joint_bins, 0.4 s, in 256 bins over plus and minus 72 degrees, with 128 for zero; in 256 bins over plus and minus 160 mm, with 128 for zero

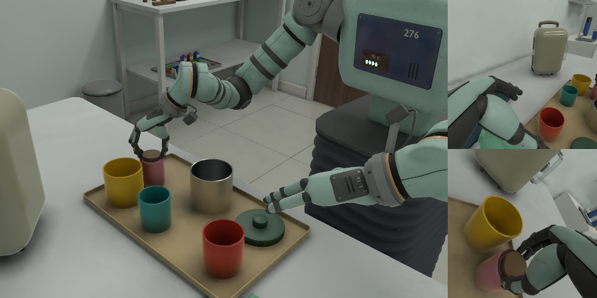R joints 34 30 -10 105 49 -130 102, 540 -312 88, -2 -3 -100, 76 -65 0, 39, tips 13 13 105, 18 65 105, 3 64 105. L joints 47 27 2 93 101 -104 57, 564 135 227, -24 -67 -70, -94 34 0, 81, tips 13 10 103, 18 -89 104, 3 -90 105. Torso joints 210. Base. Camera 974 423 573, -58 -65 -49, -75 66 3

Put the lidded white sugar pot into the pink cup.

128 130 129 129 131 129 129 183 128 118 127 128 137 128 128 137 128 128 128 128 128 128 128 128 255 128 128 128 128 128 128 128 128 128 128 128 128 128
